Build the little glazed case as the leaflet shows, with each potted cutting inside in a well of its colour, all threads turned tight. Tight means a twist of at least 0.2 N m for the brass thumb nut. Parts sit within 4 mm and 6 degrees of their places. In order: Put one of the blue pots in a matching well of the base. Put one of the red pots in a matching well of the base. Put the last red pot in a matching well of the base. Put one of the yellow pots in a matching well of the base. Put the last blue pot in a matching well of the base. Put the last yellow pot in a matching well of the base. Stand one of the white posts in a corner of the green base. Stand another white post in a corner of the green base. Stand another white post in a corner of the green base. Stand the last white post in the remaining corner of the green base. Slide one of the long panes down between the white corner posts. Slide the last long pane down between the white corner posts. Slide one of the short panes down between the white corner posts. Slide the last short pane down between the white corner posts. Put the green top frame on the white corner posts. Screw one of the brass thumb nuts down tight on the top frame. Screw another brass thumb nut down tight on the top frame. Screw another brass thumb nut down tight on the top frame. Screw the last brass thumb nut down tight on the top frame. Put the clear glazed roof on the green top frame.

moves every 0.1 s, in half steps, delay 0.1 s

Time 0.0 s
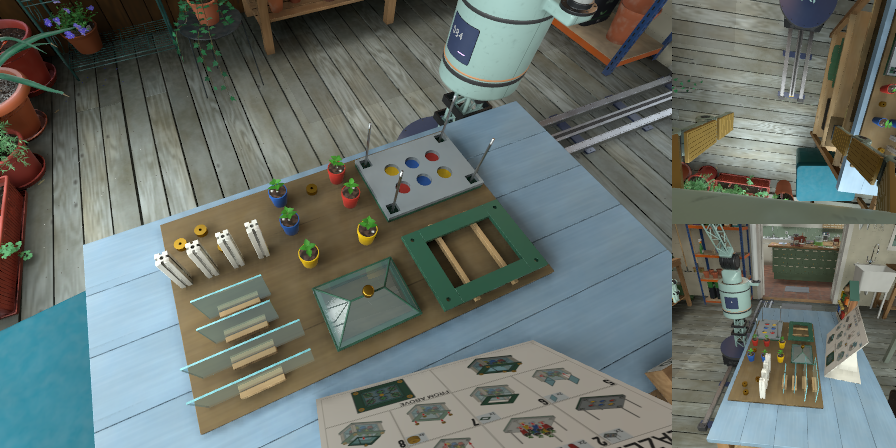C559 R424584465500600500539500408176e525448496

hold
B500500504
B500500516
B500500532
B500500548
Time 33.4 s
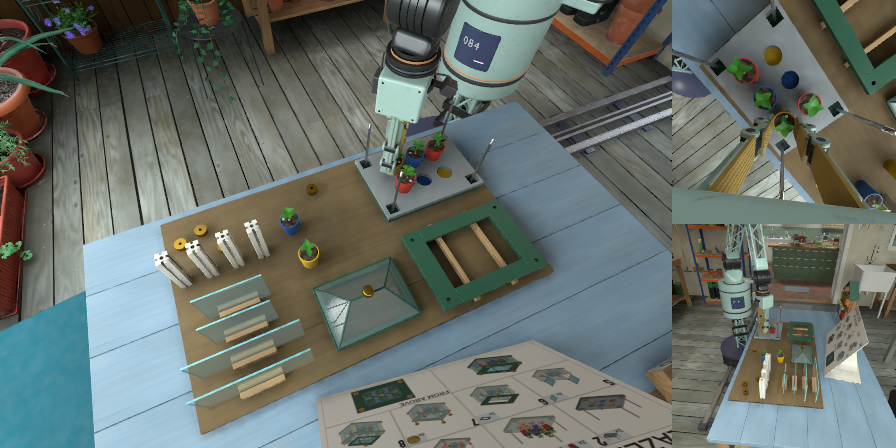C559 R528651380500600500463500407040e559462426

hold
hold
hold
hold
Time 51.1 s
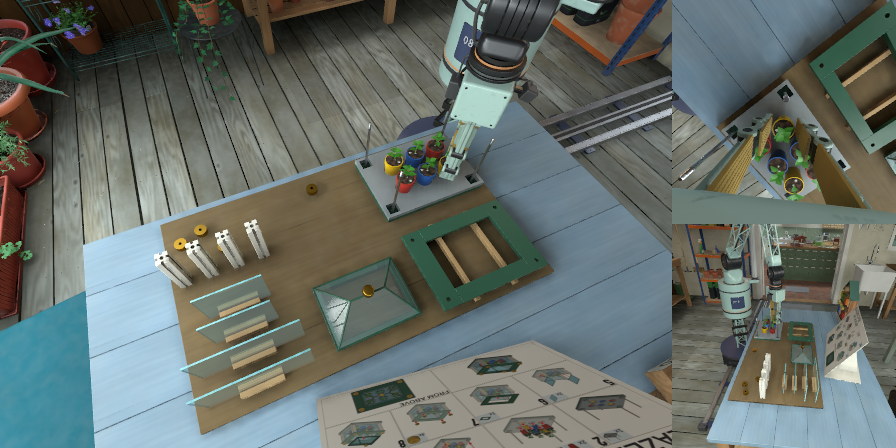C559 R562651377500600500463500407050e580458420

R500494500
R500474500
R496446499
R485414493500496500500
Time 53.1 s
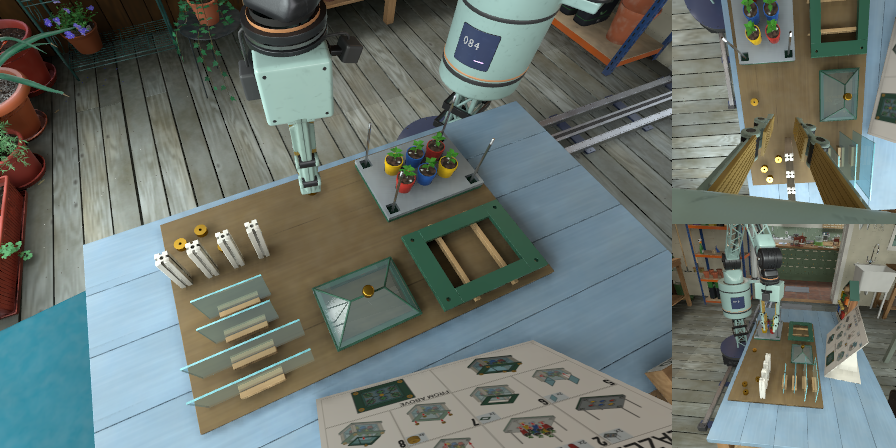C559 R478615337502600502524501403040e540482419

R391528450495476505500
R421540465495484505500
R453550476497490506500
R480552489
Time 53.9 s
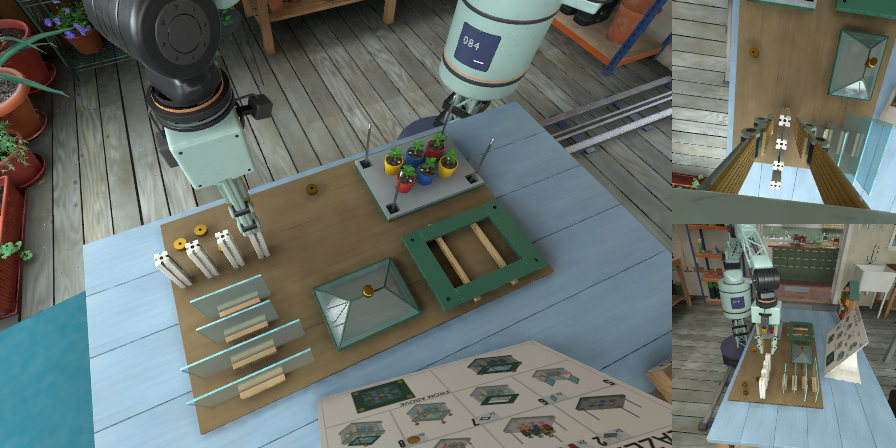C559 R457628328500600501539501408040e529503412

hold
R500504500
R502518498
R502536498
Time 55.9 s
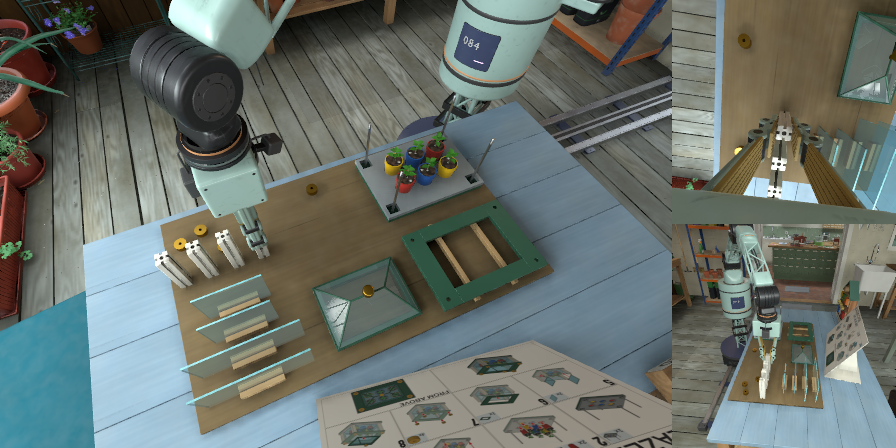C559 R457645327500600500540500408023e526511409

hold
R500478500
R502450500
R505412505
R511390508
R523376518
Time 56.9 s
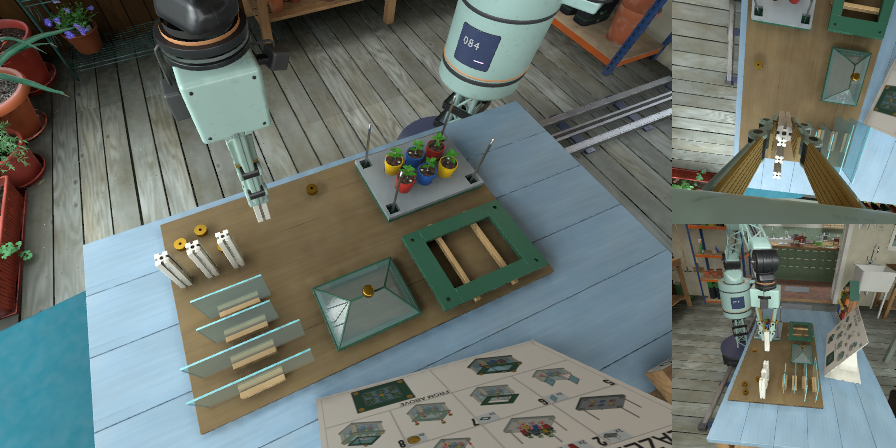C559 R466607334499600499540499408023e539479422

R589428563
R598446571
R601460573
R605476576
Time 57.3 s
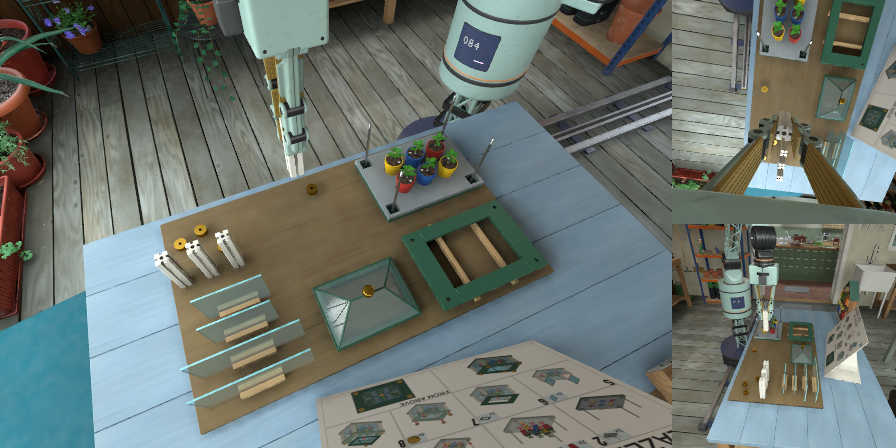C559 R485594348498600498540499408023e554457435

R607486576
R609492579
R609494579
R609496579
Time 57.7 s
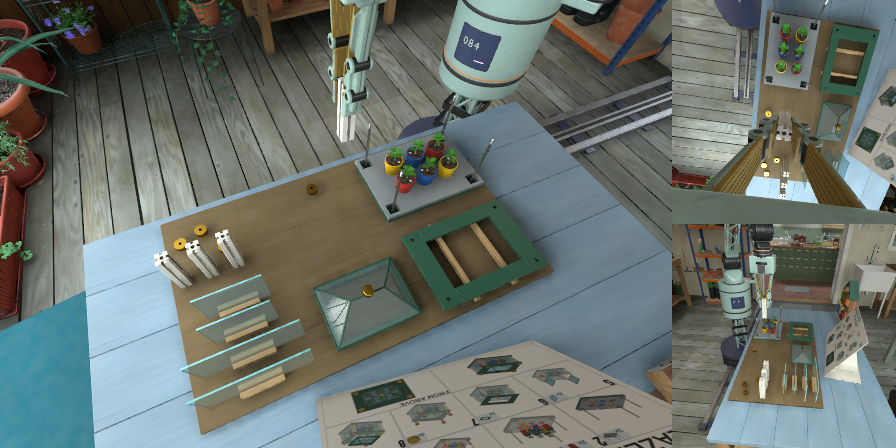C559 R507591364498600498540499408023e569442448

R609496577
R607496578
R609496579
R609500579
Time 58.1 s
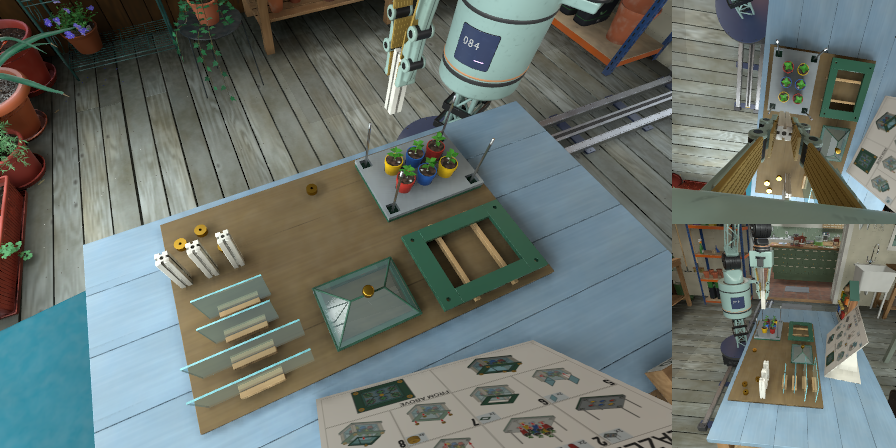C559 R529590380498600498540499408023e583431461

R609502579
R605508576
R601512573
R583520560
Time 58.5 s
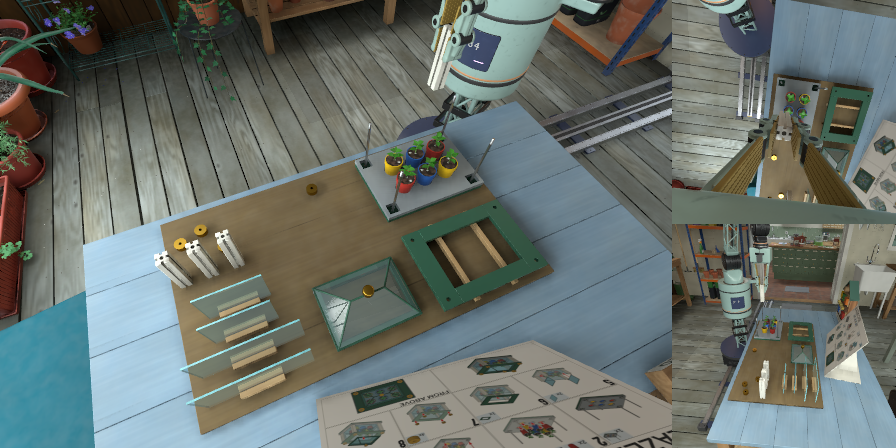C559 R551591397498600499540500408023e596424474

R564528545
R535536524
R513538508
R502538502
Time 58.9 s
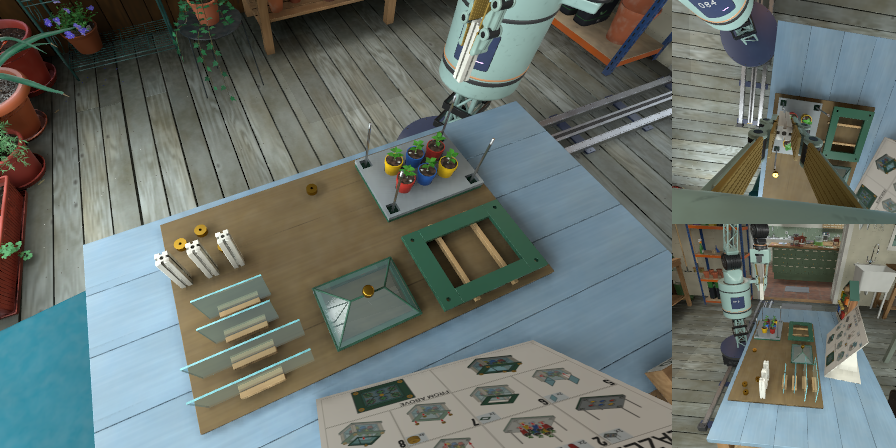C559 R563597405499600500540500408023e598423473

R500532500
R500518500
hold
hold
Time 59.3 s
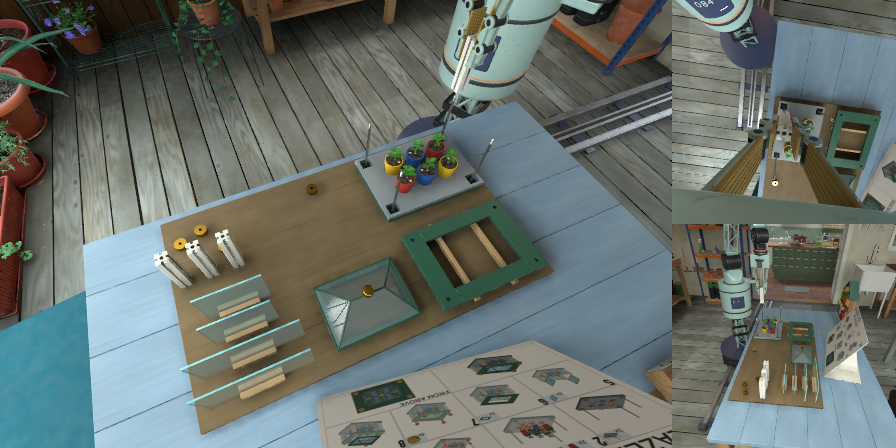C559 R562602405500600500540500408023e596425470

hold
hold
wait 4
R502508500
R502516502
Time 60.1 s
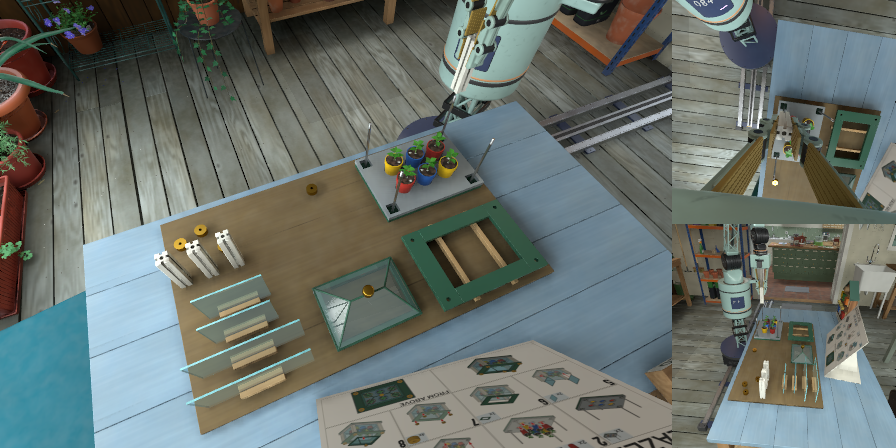C559 R562602405500600500540500408023e596425470

R502522500
R502520502
R500520500
R500524500
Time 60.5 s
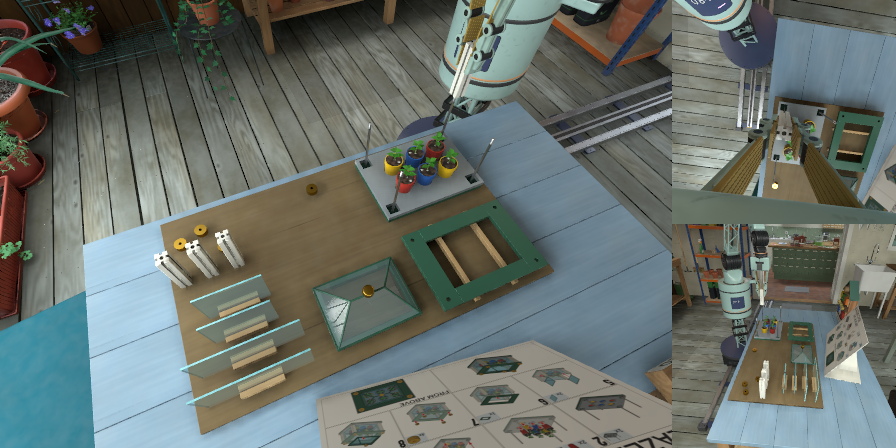C559 R563607405500600500540500408023e594427466

R500544500
R500564500
R500584500
R500592500
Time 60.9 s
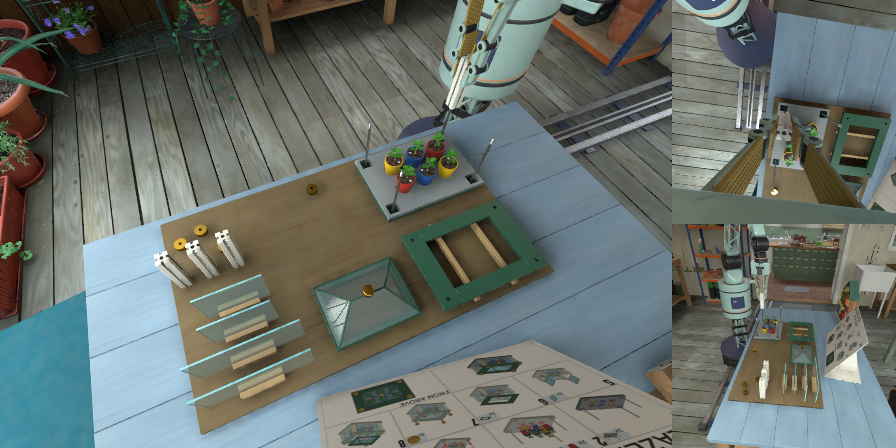C559 R563617405500600500540500408023e589432456

R500592500
R500582500
R500560498
R500542498
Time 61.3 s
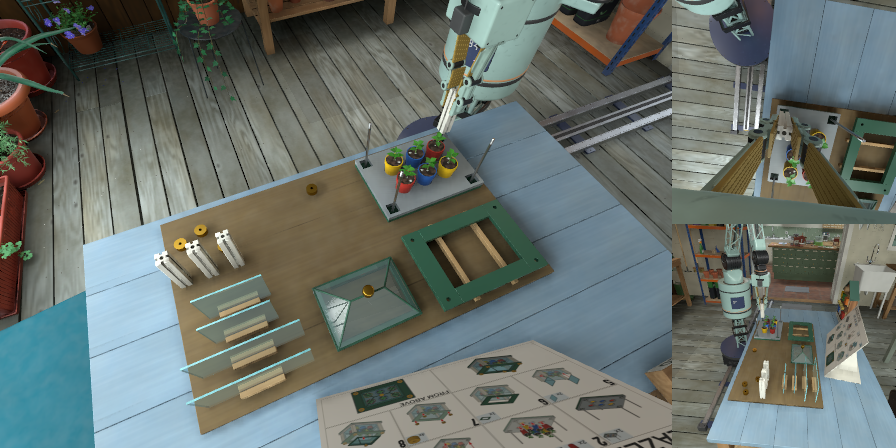C559 R563636405500600500540500408023e581442442

R502526500
R502520500
hold
R500502500
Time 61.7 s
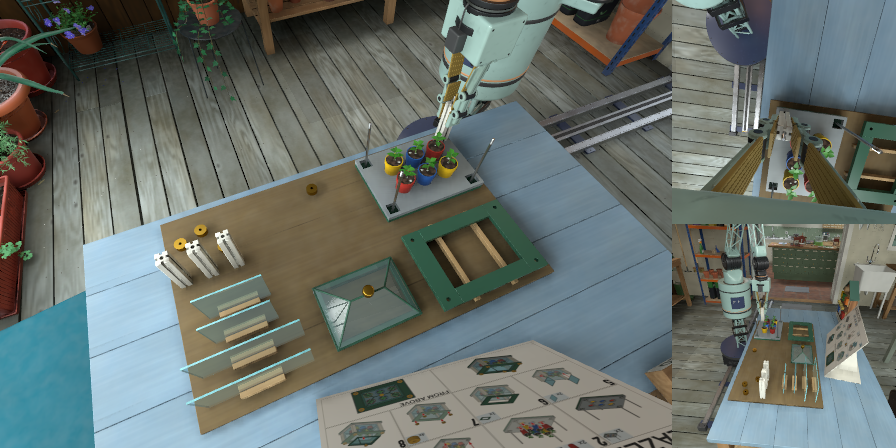C559 R563642405500600500540500408023e579445438

hold
hold
R502500498500500500516
hold
R500500500
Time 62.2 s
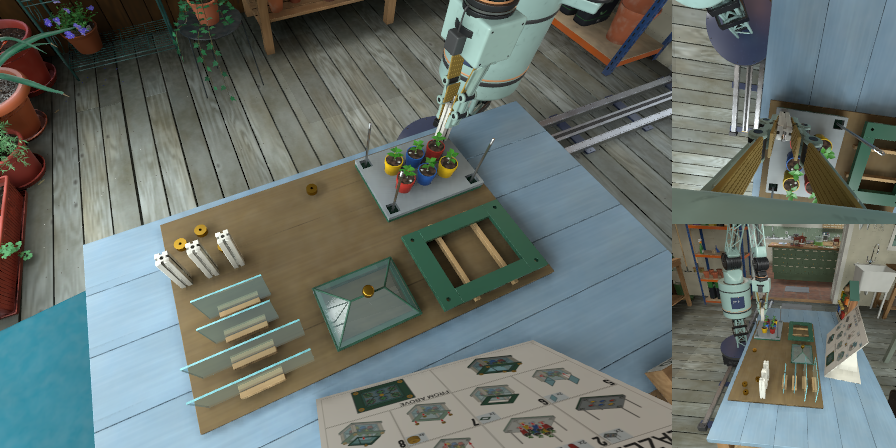C559 R563642405500600500540500408023e579445438

hold
hold
hold
R500486500
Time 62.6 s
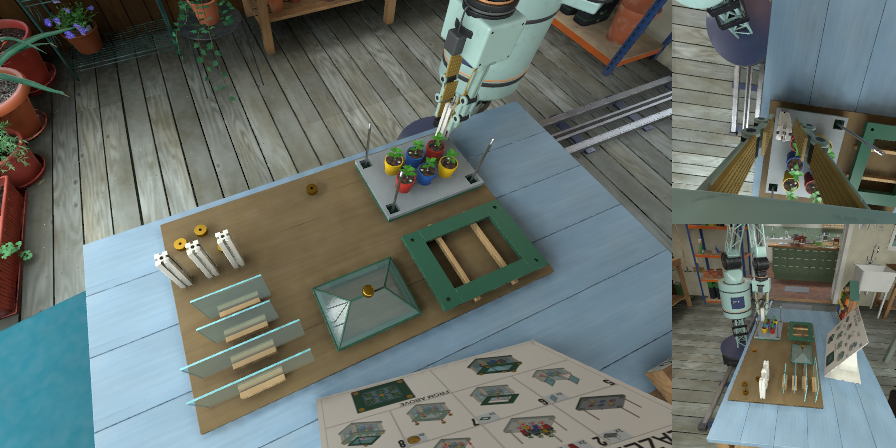C559 R563642405500600500540500408039e579445438

R500462500
R497428495
R486398490
R465390478
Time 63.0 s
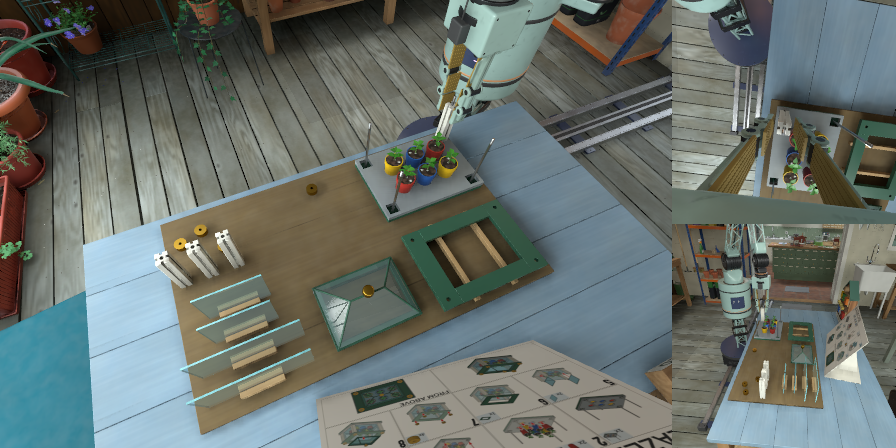C559 R562631405500600500540500408039e585436449

R442402460
R416432442
R398460431
R387486423
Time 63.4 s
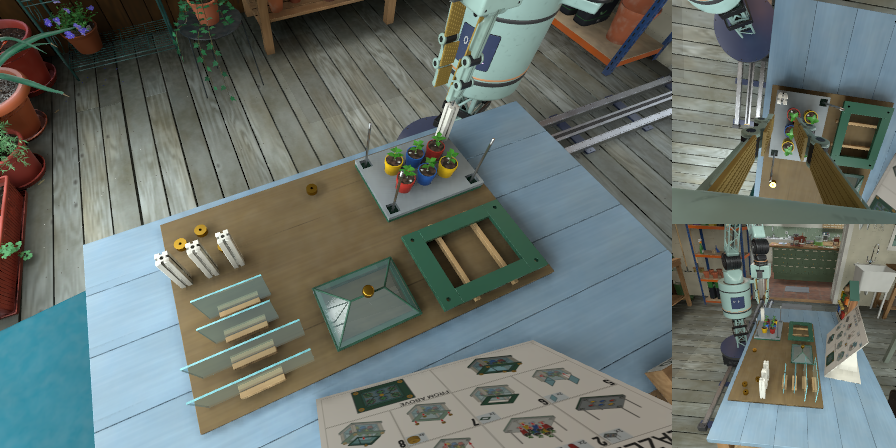C559 R549613395501600500540500408039e582434455

R383500420
R381504420
R381506420
R381506420
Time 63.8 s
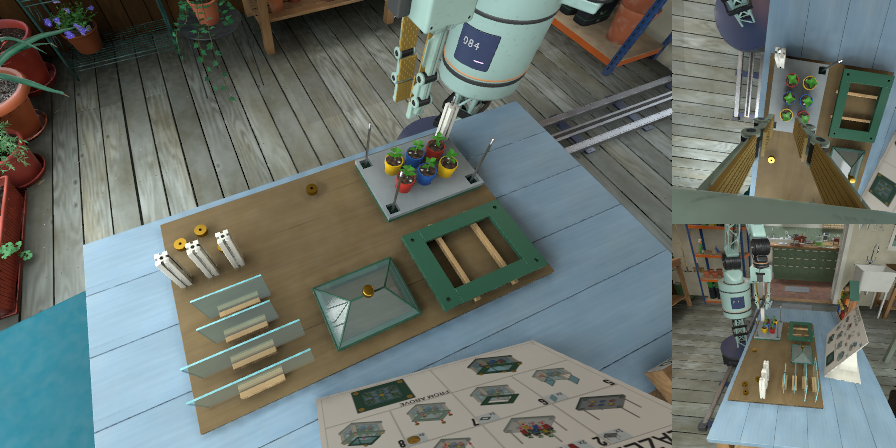C559 R525612379502600501540500408039e569444445

R381506420
R381506420
R381506420
R383508420
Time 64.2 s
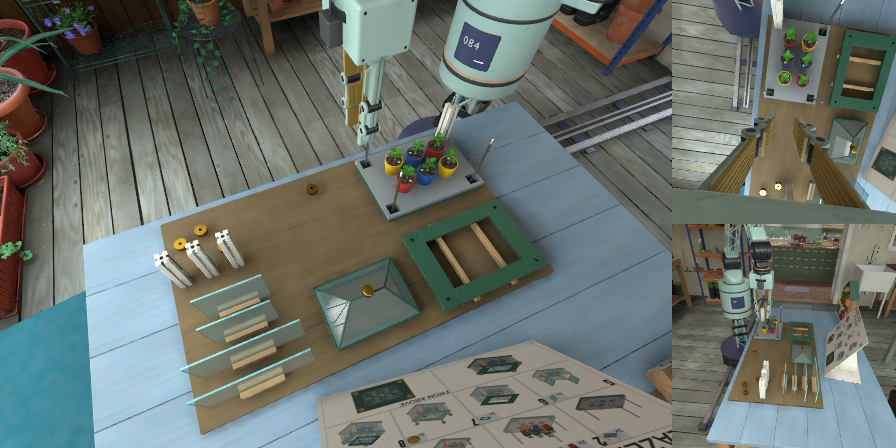C559 R501612362502600502540501408039e555458434

R381506420
R381508420
R381508420
R385508422
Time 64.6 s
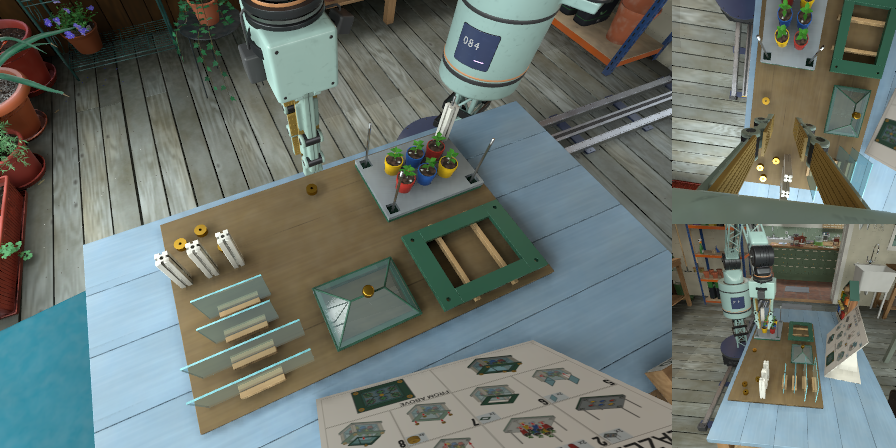C559 R478613345502600502540501408039e540477424

R391510425
R400512431
R409518438
R418528446
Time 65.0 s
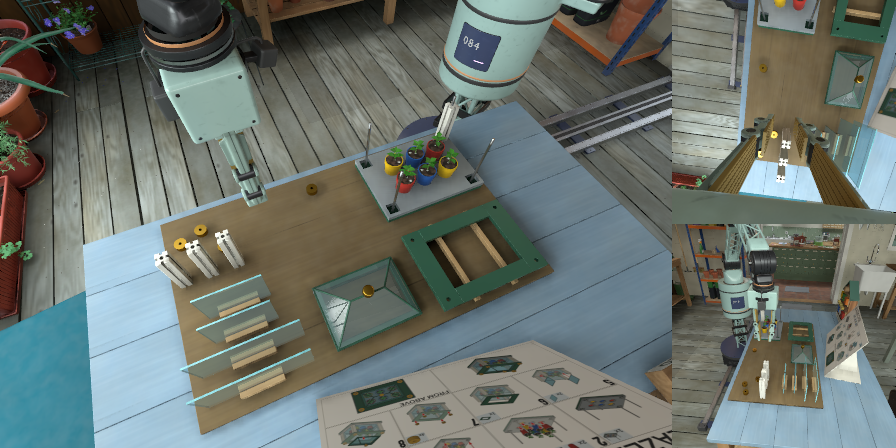C559 R456614330502600502540501408039e528501414

R434538457
R457550469
R477556482
R489552492
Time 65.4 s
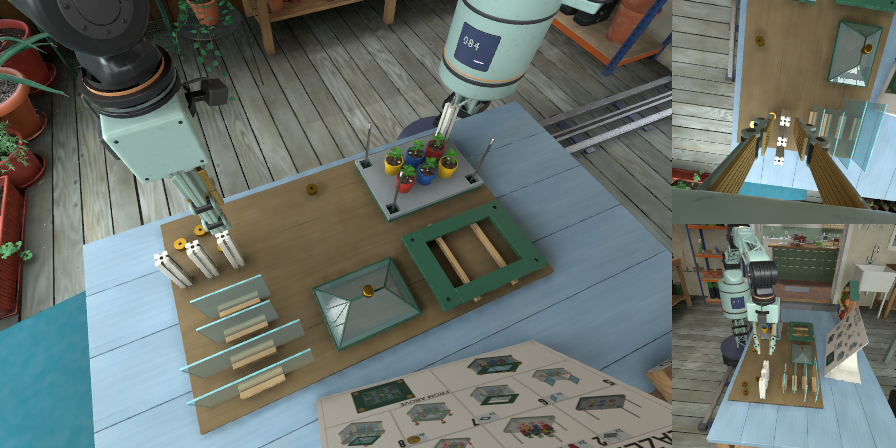C559 R445622323502600501540501408039e521520409

R496536499
R500516500
R500502500
hold
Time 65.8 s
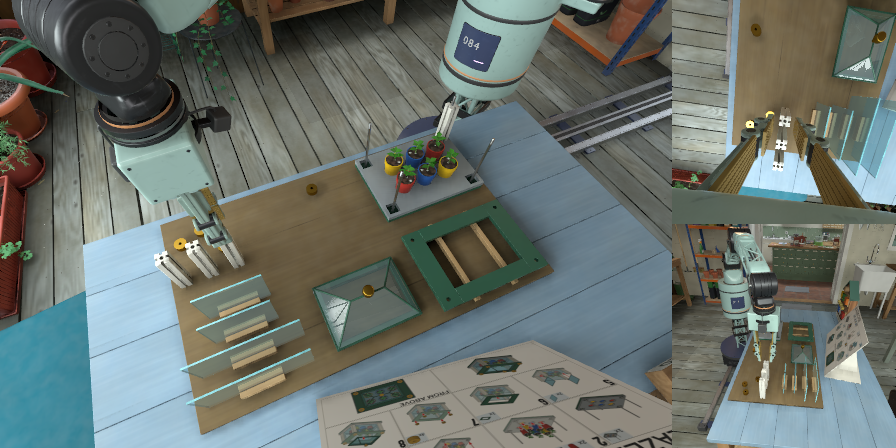C559 R444628322501600500540500408039e521520409

hold
hold
R502518498
R503536496
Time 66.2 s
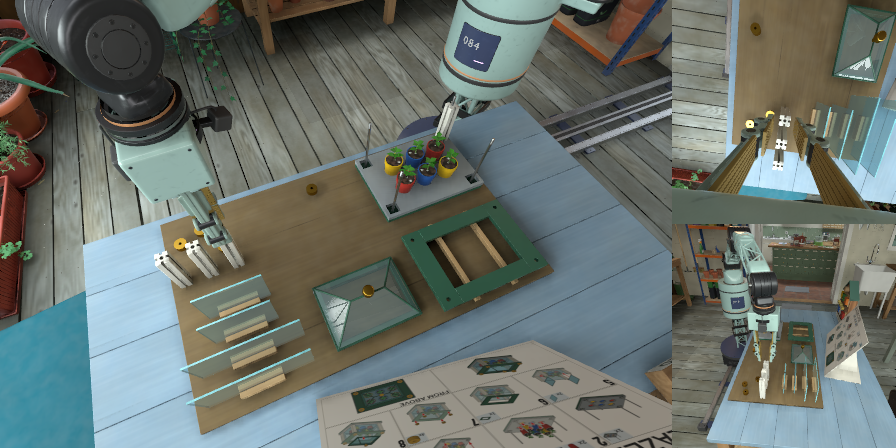C559 R444628322500600500540500408039e521521408

R502554498500502500500
R500556500
R500550500
R500538498
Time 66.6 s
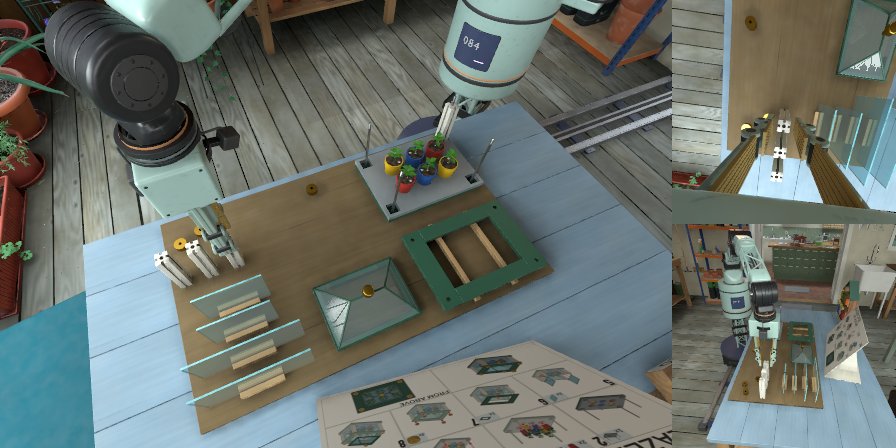C559 R445639322500600500539500408039e520525407

R500526500
R500520500
R500512500
R500504500
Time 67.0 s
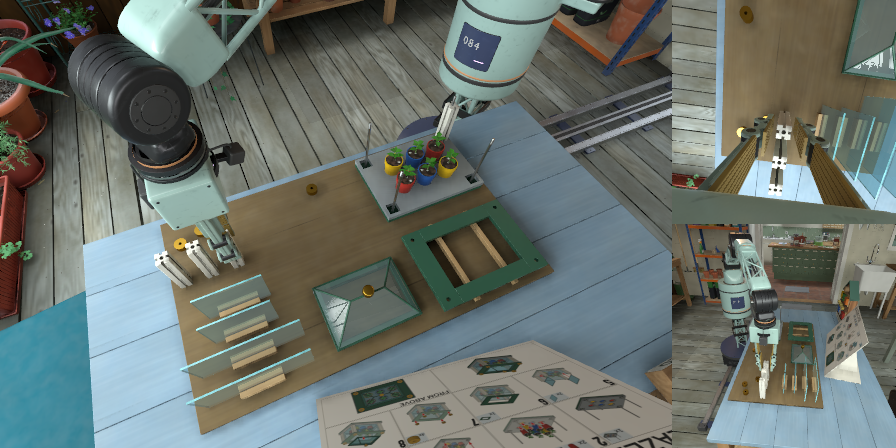C559 R445645322500600500539500408039e520527407

hold
R500500500500500500478
R500500500
hold
